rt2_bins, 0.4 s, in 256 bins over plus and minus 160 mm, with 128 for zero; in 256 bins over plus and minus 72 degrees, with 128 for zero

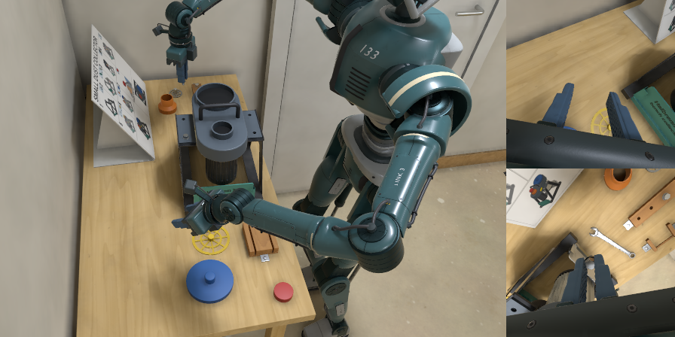R 492 -359 231, 0 0 -100, -51 -86 0, 12. L 550 153 186, 51 -51 -69, -71 -71 0, 45. Base. Camera 598 860 1084, -20 -67 -72, -97 22 6

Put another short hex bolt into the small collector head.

0 138 197 140 128 128 128 255 128 128 128 128 128 128 151 128 128 128
